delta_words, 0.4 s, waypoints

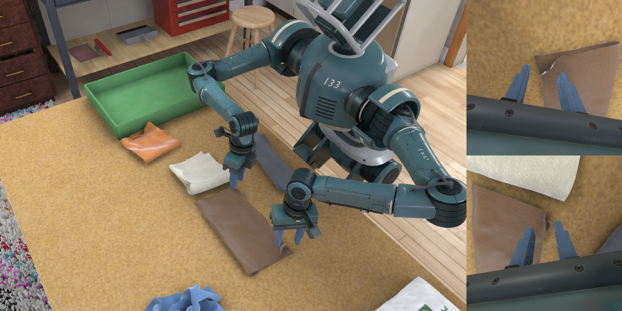R 17 946 893, -8 100 -4, 49 7 87, 30. L 149 950 681, -8 100 -4, -99 -8 -15, 42. Base. Camera 999, 0 69 73, 100 -1 0

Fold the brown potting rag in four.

R left 62 up 22 away 50 tipaway 3 ccw 24 tipright 2 L left 16 up 13 near 12 cw 26 tipright 3 B500500500
